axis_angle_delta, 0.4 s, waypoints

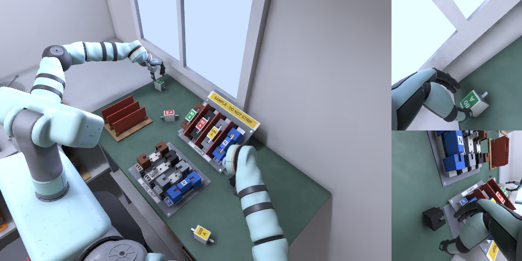R 547 -196 94, 52 -27 -81, -5 94 -34, 51, tips 13 7 104, 18 71 105, 4 71 105. L 669 422 75, 0 0 -100, -98 -22 0, 43, tips 12 -11 104, 18 -67 105, 3 -67 105. Base. Camera 145 -424 803, 44 49 -76, 74 -67 0

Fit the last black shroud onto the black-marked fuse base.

right position: 0.4 0.2 -0.1; rotation: 0.08 0.41 0.91 24.1; gripper: 5.2; thumb: 0.0 0.0 0.0; index: 0.0 0.0 0.0; middle: 0.0 0.0 0.0
left position: 0.0 0.0 0.0; gripper: 4.3; thumb: 0.0 0.0 0.0; index: 0.0 0.0 0.0; middle: 0.0 0.0 0.0
base: 0.0 0.0 0.0
